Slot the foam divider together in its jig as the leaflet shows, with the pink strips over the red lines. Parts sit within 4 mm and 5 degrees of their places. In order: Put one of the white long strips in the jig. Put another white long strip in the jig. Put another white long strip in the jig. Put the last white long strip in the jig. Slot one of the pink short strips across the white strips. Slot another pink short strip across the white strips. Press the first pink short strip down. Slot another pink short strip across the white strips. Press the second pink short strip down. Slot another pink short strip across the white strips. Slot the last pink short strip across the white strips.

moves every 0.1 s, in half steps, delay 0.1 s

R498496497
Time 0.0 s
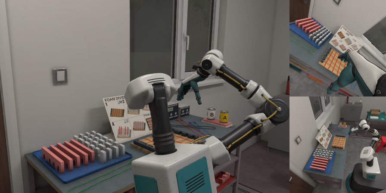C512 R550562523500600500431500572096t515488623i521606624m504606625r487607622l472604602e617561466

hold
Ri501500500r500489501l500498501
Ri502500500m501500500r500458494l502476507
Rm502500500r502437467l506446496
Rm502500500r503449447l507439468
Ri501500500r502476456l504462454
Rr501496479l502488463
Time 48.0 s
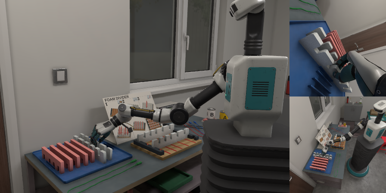C512 R432631560450585515436475427010t515534625i521559625m504559625r490540567l479539559e544584545

hold
hold
hold
R504474499
R511452502500498500500
R538432511500488500500
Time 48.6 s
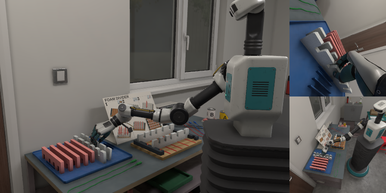C512 R432629561449585515436475427009t516535624i521559625m504559625r490540567l479539559e545585545

R570432519500480500500
R595434531500472500500
R605442536500468500500
R610448540502464499500
R612454539502464499500
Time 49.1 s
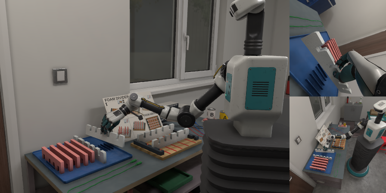C512 R450614567447585506451475417008t516535624i521559625m504559625r490540567l479539559e561591561

R610460540501464497500
R612464543499462498500
R613466548499462498500
R612470551500462500500
R611474552500462500500
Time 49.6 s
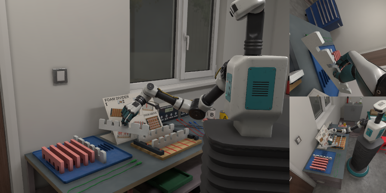C512 R474607576448585493475477406008t516535624i521559625m504559625r490540567l479539559e577585581

R612478553500462500500
R611484556502462499500
R609488557502464499500
R607496557502464499500
R601502556500466500500
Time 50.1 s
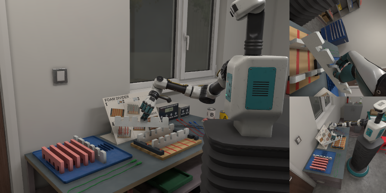C512 R500603589452585479504478402008t516535624i521559625m504559625r490540567l479539559e594566599

R582514544500470500500
R560522533500478500500
R533518517
hold
hold
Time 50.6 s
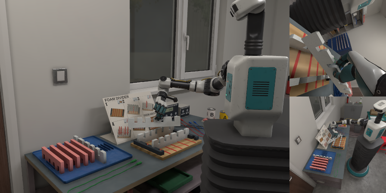C512 R518607598457585470525479405008t516535624i521559625m504559625r490540567l479539559e600558603

hold
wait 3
R499498498
hold
hold
hold
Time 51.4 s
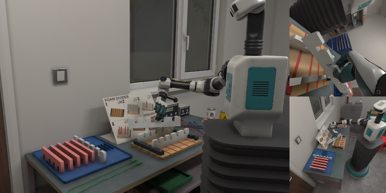C512 R518607598458585470525479405008t516535624i521559625m504559625r490540567l479539559e600559603

hold
B497497504
B492493511
B486489518
B481485525
B476480530
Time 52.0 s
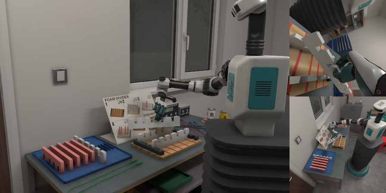C512 R517607598459585468528479406008t516535624i521559625m504559625r490540567l479539559e599559605

B472476536
B470474540
B468473543
B467472544
B467472543
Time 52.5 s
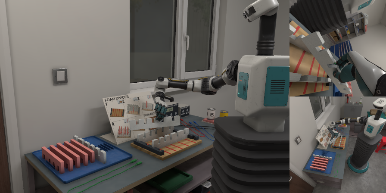C512 R519607597464585462542479412008t516535624i521559625m504559625r490540567l479539559e598559617

B468472542
B471475539
B473477536
B477481530
B482485524
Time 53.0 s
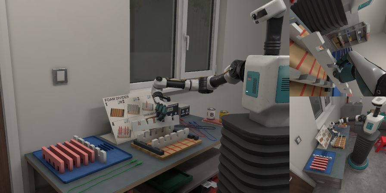C512 R520607597470585457554479419008t516535624i521559625m504559625r490540567l479539559e595559627

B488490517
B493495509
hold
hold
hold
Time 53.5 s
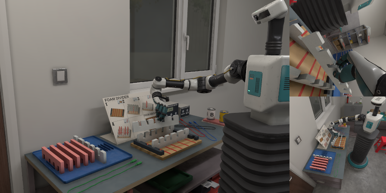C512 R520607596471585457557479420008t516535624i521559625m504559625r490540567l479539559e594559629

hold
hold
hold
hold
hold
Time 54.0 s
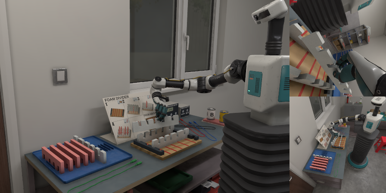C512 R520607596471585457557479420008t516535624i521559625m504559625r490540567l479539559e594559629

R519494497501492502500
R537492497502484503500
R554498498503476505500
R557504499503476505500
R549510499503478505500
R537512497502484503500
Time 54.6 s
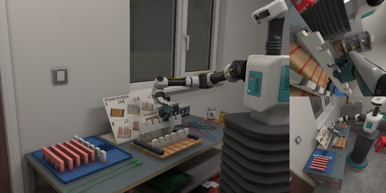C512 R529607596475585454568482429008t516535624i521559625m504559625r490540567l479539559e599550634

R519508497
R508502497
hold
hold
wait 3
R502508499500496500500
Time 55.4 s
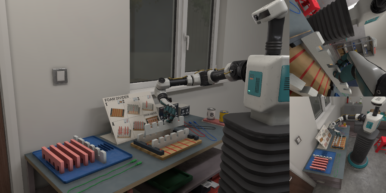C512 R533609596476585454572483433008t516535624i521559625m504559625r490540567l479539559e599548634

R502520499499494503500
R501530497498494504500
R501530497498494504500
R501530497499494503500
R501528497501494504500
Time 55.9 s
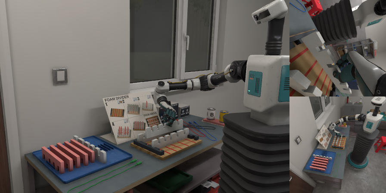C512 R533615596477584451575484436008t516535624i521559625m504559625r490540567l479539559e599556632

R502528496
R503526498498498504500
R506520501
R504512502
R504504502
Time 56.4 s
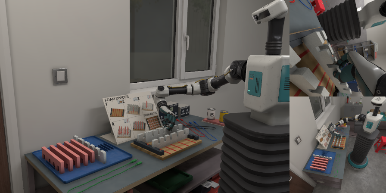C512 R533622596476583450577485438008t516535624i521559625m504559625r490540567l479539559e599563629

R503502501
R504504499502500499500
R503510498503500498500
R501512497504500495500
R501514497506500494500
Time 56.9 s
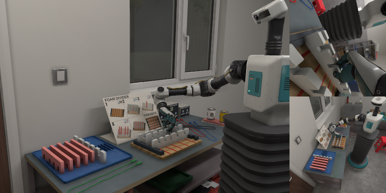C512 R533624596476584451577485438009t515535624i521559625m504559625r490540567l479539559e599564628

R501514497506500494500
R499514496507500496500
R501508497
R501502497
hold
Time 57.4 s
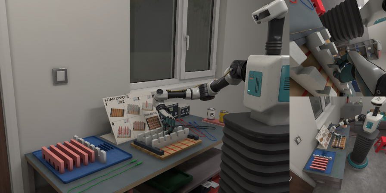C512 R533627596480586454577485438008t515535624i521559625m504558625r490540567l479539559e598570625

hold
Rt499493500i500507500m500508500
Rt499487500m500508499
Rt498483499i499507500m500508499
Rt499493500i500505500m500505500
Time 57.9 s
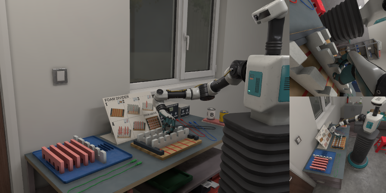C512 R533628596480586454577485438026t514524624i521566625m504566624r490540567l479539559e598570625

Rt500502500i500501500m500501501
Rt501506500i500499500
Rt501505501m500498501
hold
hold
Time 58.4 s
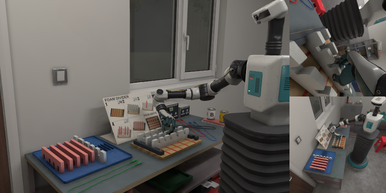C512 R533628595480586454577485438025t514527624i521566625m504567625r490540567l479539559e598570624

Rt500501500
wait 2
R502478499t501499500i503500501m503500500
R502458499
R502442499500500500500i502500500
R503442498
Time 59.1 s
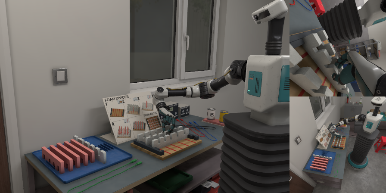C512 R533623596479586454577485438024t515527625i524566626m506566625r490540567l479539559e598567626

R502460496
hold
R501496497
hold
hold
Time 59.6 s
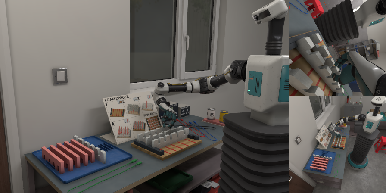C512 R533617595480586454577485438024t515527625i524566625m507566625r490540567l479539559e598560630

B502501499
B507504498
B514510495
B522515492
B529519489
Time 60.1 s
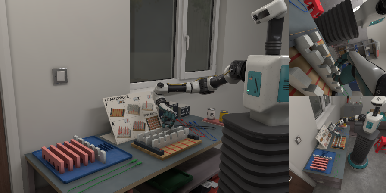C512 R531617594479586454576485437024t515527625i524566625m507566625r490540567l479539559e597561627

B535523487
B541528485
B546531483
B550532482
B551533481
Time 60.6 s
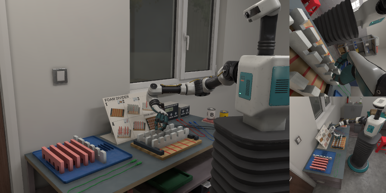C512 R518617581477586455572485433024t515527625i524566625m507566625r490540567l479539559e586561612

B553535480
B553535480
B553534481
B549532482
B546530483
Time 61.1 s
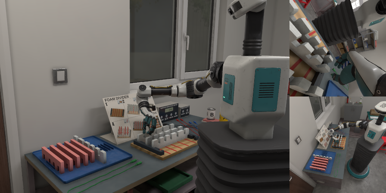C512 R498617564473586457567485427024t515527625i524566625m507566625r490540567l479539559e568561589

B542528484
B537524486
B530520489
B523516492
B516511494
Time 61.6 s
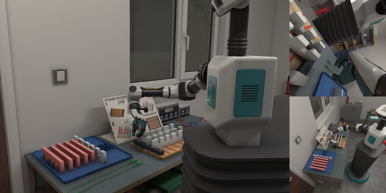C512 R486617555472586458564484425024t515527625i524566625m507566625r490540567l479539559e558561578

B508505497
hold
hold
hold
hold
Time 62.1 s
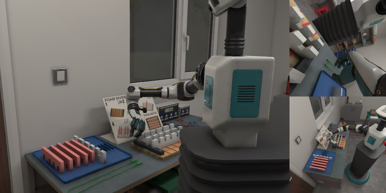C512 R485617554471586458563485424024t515527625i524566625m507566625r490540567l479539559e555561575

hold
hold
hold
hold
R487488499500510500500
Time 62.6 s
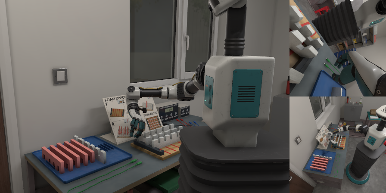C512 R484617554471586458563485424024t515527625i524566625m507566625r490540567l479539559e555561575

R470478498500520500500
R451476499499530498500
R441482498497538499500
R436488497497542499500
R434492498497544499500
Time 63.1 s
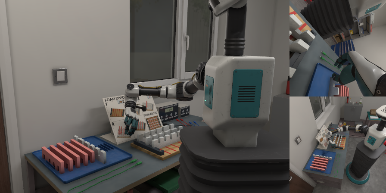C512 R474614554464586465545483413024t515527625i524566625m507566625r490540567l479539559e553561574

R434496498497544499500
R434498498497544499500
R434498498498544501500
R434500498498544501500
R434502498498542501500
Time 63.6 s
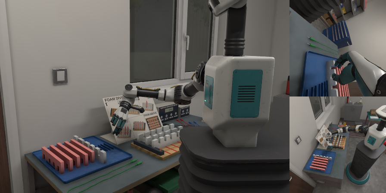C512 R458613555454586478511481403024t515527625i524566625m507566625r490540567l479539559e551565572

R431504497498544501500
R431506497498544501500
R433506496498544501500
R434508498498542501500
R433510496498544501500
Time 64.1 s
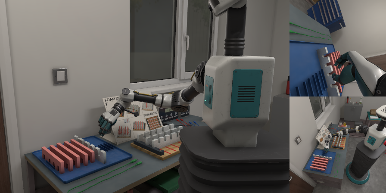C512 R439616555449586495473478406024t515527625i524566625m507566625r490540567l479539559e545575564

R431514497499544503500
R433516496499544503500
R437518499499540503500
R443520497501536502500
R457520497501528502500
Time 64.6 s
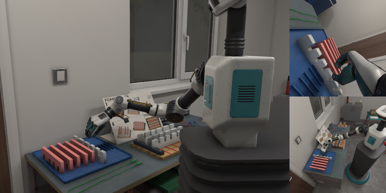C512 R425620556449585510446476419024t515527625i524566625m507566625r490540567l479539559e539584554

R473520496501520502500
R487512499501512502500
hold
hold
R503496498
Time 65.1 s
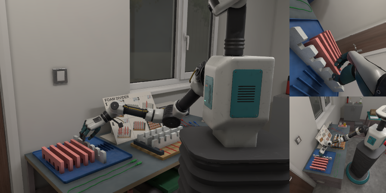C512 R419623556450585516436476427024t515527625i524566625m507566625r490540567l479539559e534588546

hold
hold
hold
R503496498
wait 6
R504500502
R504508507498500501500
R503520505
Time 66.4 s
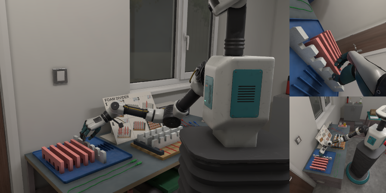C512 R420624557450585516436476427024t515527625i524566625m507566625r490540567l479539559e535588547

R503528501
R504530499
R506526501
R506516501
R504504499
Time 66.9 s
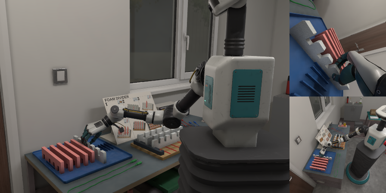C512 R420631557449585515436475427024t515527625i524566625m507566625r490540567l479539559e534589546

hold
hold
hold
Rt500507500i498493500m497494500
hold
Ri498494500
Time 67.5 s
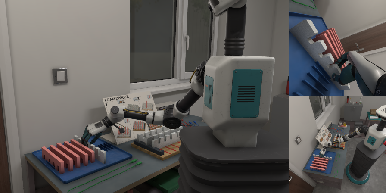C512 R420631558449585515436475427022t515528625i523565625m506565625r490540567l479539559e535589546

Rt500503500m500498500
Rt501505499i499497500m500497500
Rt501507498i499496499m501497499
Rt501508497i499495499m501496498
Rt501509497i499495499m501496498
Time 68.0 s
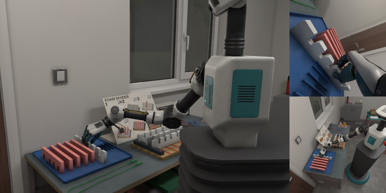C512 R420631558449585515436475427012t515533625i521560626m504560626r490540567l479539559e535589546

Rt501509497i500494498
Rt500509497
hold
hold
R502476496
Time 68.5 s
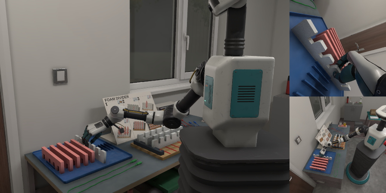C512 R420631558450585515436475427009t515534624i521559625m505559625r490540567l479539559e535589546

R507456493
R527436482
R550430470
R568426458
R574428452
